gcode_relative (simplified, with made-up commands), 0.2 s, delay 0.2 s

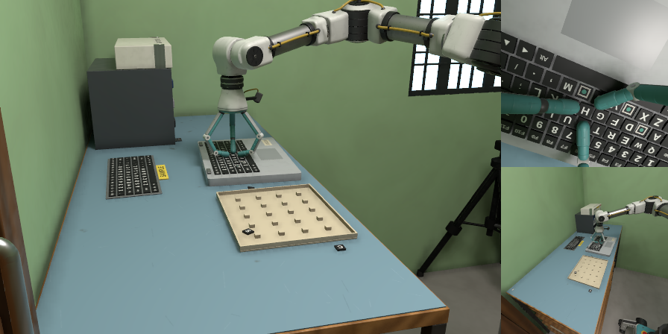R 597 -488 1, 0 0 -100, 15 99 0, 21, tips 0 -13 166, 17 9 167, -17 8 167. Base. Camera 796 733 415, -19 -93 -33, -98 20 0

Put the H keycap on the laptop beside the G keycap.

G91 G1 X0.3 Y-0.1 Z1.7 A0.0 B0.0 C0.0 S21.8
M100 (thumb) 0.0 -2.4 0.5
M100 (index) -2.2 -0.7 0.0
M100 (middle) 1.7 0.2 -0.5
